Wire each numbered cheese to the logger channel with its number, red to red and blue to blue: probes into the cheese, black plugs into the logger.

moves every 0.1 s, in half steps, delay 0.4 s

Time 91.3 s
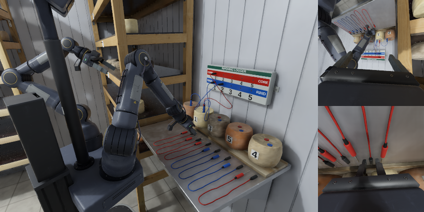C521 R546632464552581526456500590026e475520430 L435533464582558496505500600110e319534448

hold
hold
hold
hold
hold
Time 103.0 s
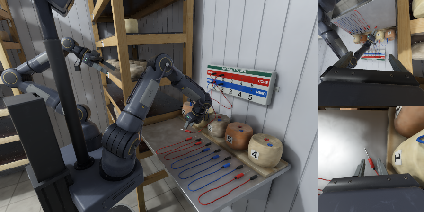C521 R539625471472586542583500556035e500525422 L435533464582558496505500600110e319534448

hold
hold
R500500497500500500466
hold
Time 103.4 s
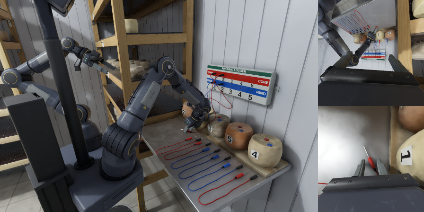C521 R538632471472586542584500555035e502528424 L435533464582558496505500600110e319534448

hold
hold
R500500500
hold
hold
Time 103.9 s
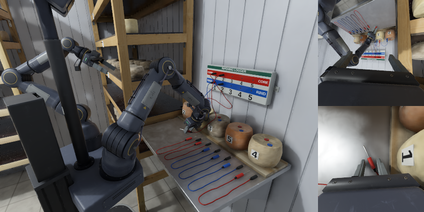C521 R538633471472586542584500555028e502528425 L435533464582558496505500600110e319534448

hold
hold
Re505500494
Re515498479
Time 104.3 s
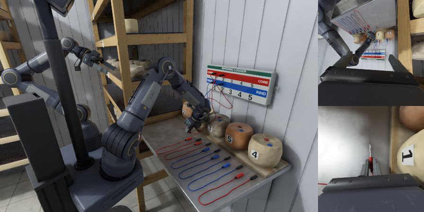C521 R538633471472586542584500555012e502528425 L435533464582558496505500600110e319534448

Re523496470
Re526496467
R500498500e524496465
R500482500e513490466
R497460500501498496500
R496430505501492483500
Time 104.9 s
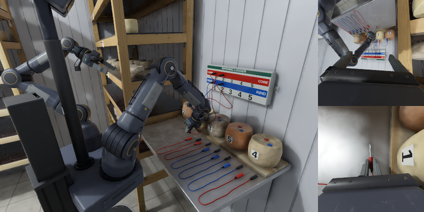C521 R538633471472586542584500555012e505527421 L435533464582558496505500600110e319534448

R491410511500482469500
R489402517502472452500
R488404524504468440500
R486404525504464433500
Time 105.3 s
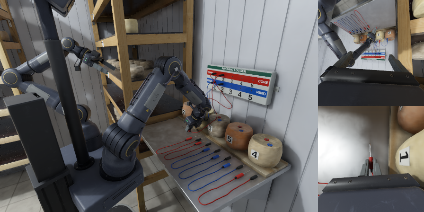C521 R539629471473587542583499555012e507525415 L435533464582558496505500600110e319534448

R487408528502464433500
R490414533496464434500
R494420545492464433500
R502434557485468435500
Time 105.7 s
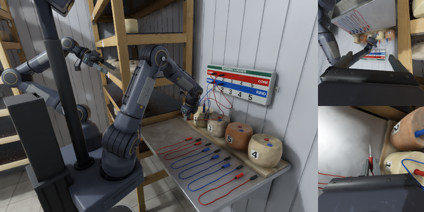C521 R537611475494591541568474568012e492513407 L435533464582558496505500600110e319534448

R507444566478470434500
R510452572472472434500
R513454574472474434500
R518454578469474434500
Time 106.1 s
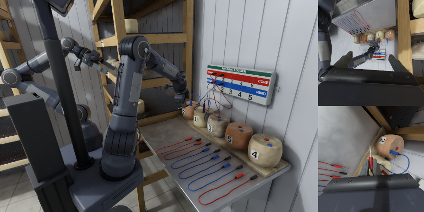C521 R535593482526587542530451582012e476506402 L435533463582558496505500600110e319534448

R529458580469474437500
R551472580471478444500
R568488571477486457500
R566506556482492472500
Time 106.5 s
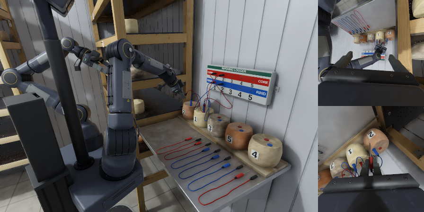C521 R537582497557574536490463592012e459510417 L435533464582558496505500600110e319534448

R547520534489496482500
R527532515
R512536502
R504536495500500500500
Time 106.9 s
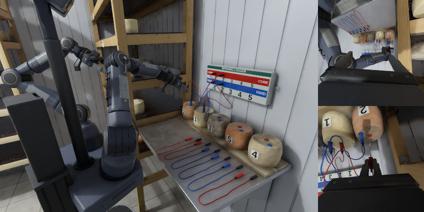C521 R546576514577555532467492594012e453523436 L435533464582557496505500600110e319534448

R501530496
R500516497
hold
hold
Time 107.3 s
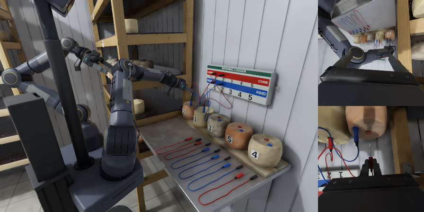C521 R553582519581550531464500593012e456531444 L435533464582558496505500600110e319534448

hold
hold
R501498496
R502498494
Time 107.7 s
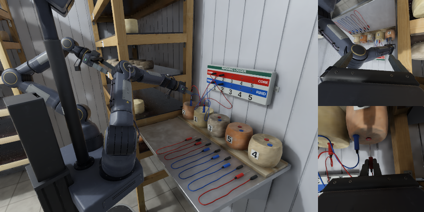C521 R553586519581550531464500593012e455533446 L435533464582557496505500600110e319534448

hold
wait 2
R500502494
R498508493
R498510496498500499500
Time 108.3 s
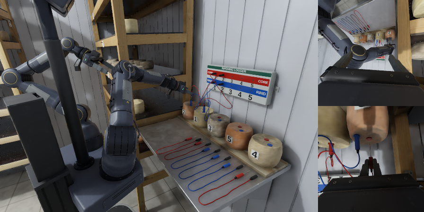C521 R553586519581550531464500593012e455532445 L435533464582557496505500600110e319534448

R500508497
R500510497
R500516497
R500526497
R501538496
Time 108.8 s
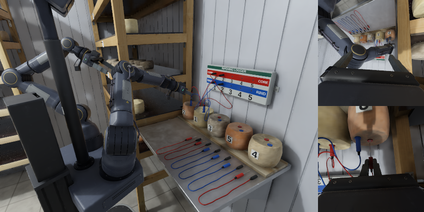C521 R553588518581550531465501593012e454533446 L435533464582557496505500600110e319534448

R501540496
R501540496
R501546496
R501554496
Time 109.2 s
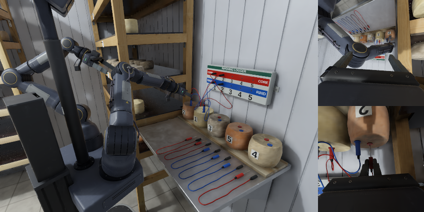C521 R552591518581550531464501593012e453535448 L435533464582557496505500600110e319534448

R501550496
R502530494
R502508494
R502498494
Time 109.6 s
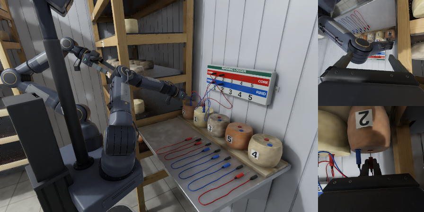C521 R552596518582548532464500593012e451540451 L434532463582557496505500600110e319534448

R501496496
hold
hold
R500496494499500502510
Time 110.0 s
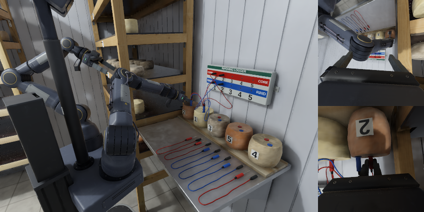C521 R552600518582548531464500593012e451542452 L435533464582557496505500600110e319534448

R500496494499500502507
hold
hold
hold
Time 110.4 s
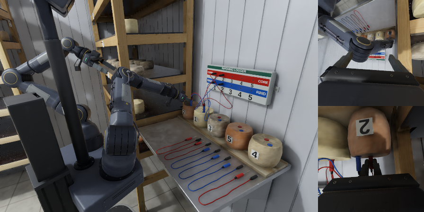C521 R553600518581549531464501593012e452541451 L435533464582558496505500600110e319534448

hold
hold
hold
hold
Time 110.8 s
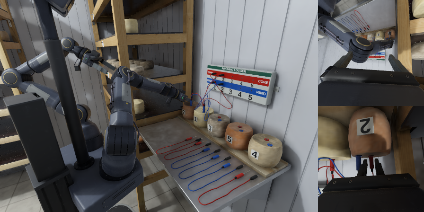C521 R553600518581550531464501593021e452540451 L435533464582557496505500600110e319534448

Re507494495
Re514488493
Re519484490
Re522482490
R495490496
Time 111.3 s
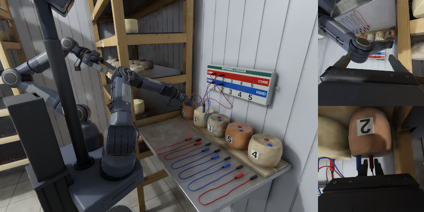C521 R552600518581550530464501593019e452540451 L435533464582557496505500600110e319534448

R488478492
R472458487
R456434481502500501507
R445426466
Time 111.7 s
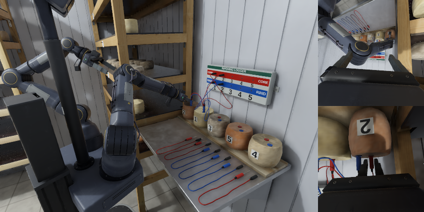C521 R552600518581550530464501593019e456537449 L435533464582557496505500600110e319534448

R445432448499502504500
R453458426497502510500
R463488408496502515500e495440420
R474514394494504516500
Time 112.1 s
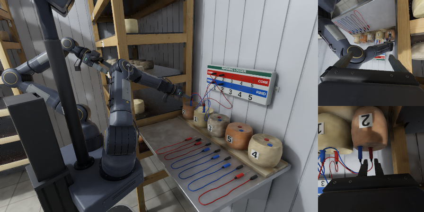C521 R546590515581550531464500593019e453531444 L435533464582557496505500600110e319534448

R485528391493504518500
R500540395494504519500
R514550399494504519500
R525558409494504516500
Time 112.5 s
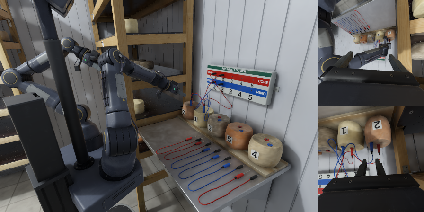C521 R536583500577557529465500594026e448518429 L435533464582557495505500600110e319534449

R531560414494504516500
R536564415494502516500
R534564416496502515500
R536566415496504515500
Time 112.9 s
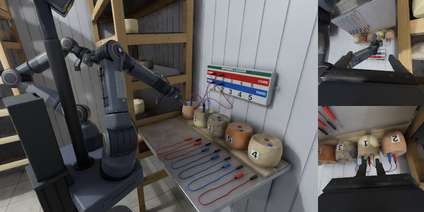C521 R537592479570567525467499595026e451510416 L435533464582557496505500600110e319534449

R534566416494504516500
R530560428496502515500
R525556440497502510500
R515548460498502506500
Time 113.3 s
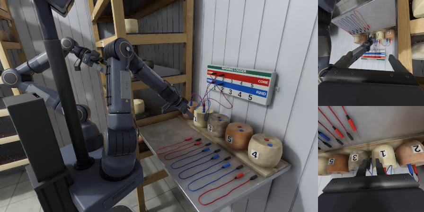C521 R544606462563575521469500595026e461509413 L435533464582557496505500600110e319534448

R507540477499500504500
R502526488
hold
hold
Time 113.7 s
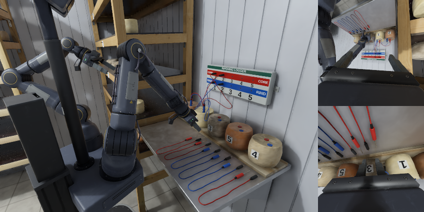C521 R550618448556581517471500596026e473510413 L435533463582558496505500600110e319534448

hold
hold
hold
R499500502
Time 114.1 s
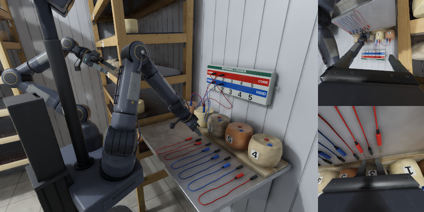C521 R550623446555582517471500596026e475512417 L435533464582558496505500600110e319534448

R500500503
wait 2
R498500499
R498510499
R500522497
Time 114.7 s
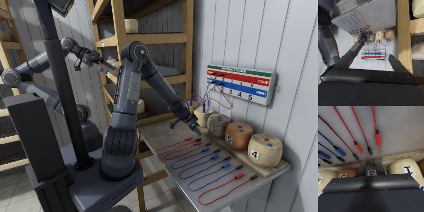C521 R550623446555582517471500596026e475512417 L435533464582558496505500600110e319534448

R500532497498502499500
R498536499
R498534499
R500528497
R500516497
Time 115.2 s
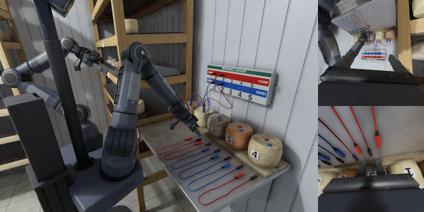C521 R550625446555582517471500596026e475514420 L435533464582558496505500600110e319534448

hold
hold
R500500497500500500474
hold
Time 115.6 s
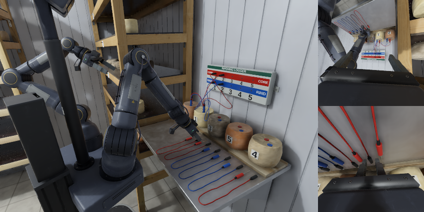C521 R550632446556582516472500596026e474519430 L435533464582558496505500600110e319534448

hold
hold
hold
hold
hold
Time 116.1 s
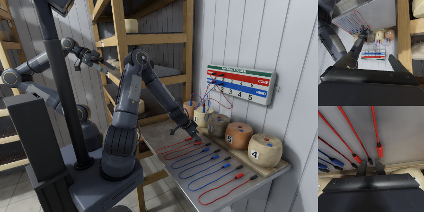C521 R550633446556581516472500596024e474520431 L435533464582558496505500600110e319534448

hold
R497486497
R494466495
R493436486497502500500
R495412478493504499500
R502398467486506498500e498442375
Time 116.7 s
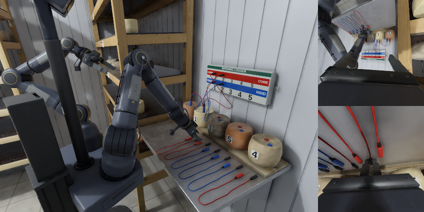C521 R550633446556581516472500596011e474520431 L435533464582558496505500600110e319534448

R510398461480510499500e505458383
R513396456477510499500e501470396
R513398456476510501500
R512398455476510501500
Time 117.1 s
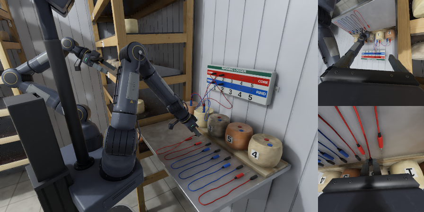C521 R549621444556582514473503596011e473511416 L435533464582558496505500600110e320534449

R513394456476512498500
R512394458479510498500
R513394463480508499500
R512392476492500501500
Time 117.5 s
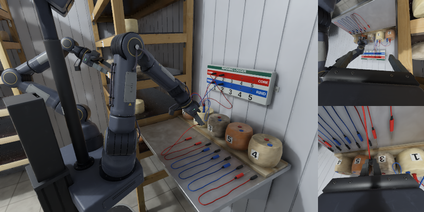C521 R551600436556583498479517596011e473504394 L435533463582558496505500600110e319534449

R512392495502492501500
R511394515517484501500
R511396533530476502500
R517402551537470503500
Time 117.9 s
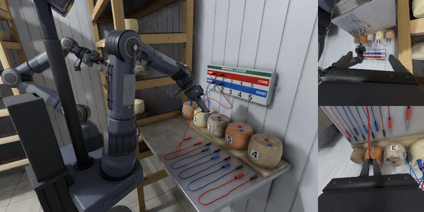C521 R554578427556581482485531594011e473503382 L435533463582557496505500600110e319534449

R527412564536470504500
R544436574529476503500
R559462579518484500500
R567486578510492498500
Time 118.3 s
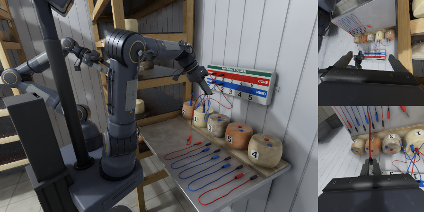C521 R556557429556583496475521594011e478505368 L435533463582557496505500600110e319534448

R568500571504496498500
R558510552
R541512532
R529510519
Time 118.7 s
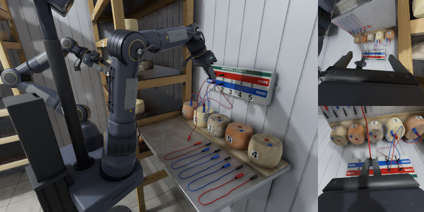C521 R564543443552582522458502591011e477504378 L435533463582557496505500600110e319534448

R524510512500500500500
R525510511
R525512511
R523512509
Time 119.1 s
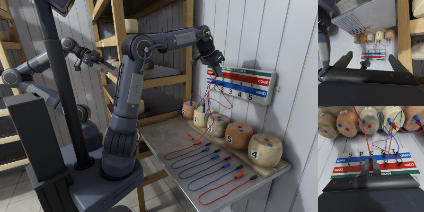C521 R576544455552582525457500590011e482506396 L435533464582558496505500600110e319534448

R519510508
R510504503
R503500500
hold
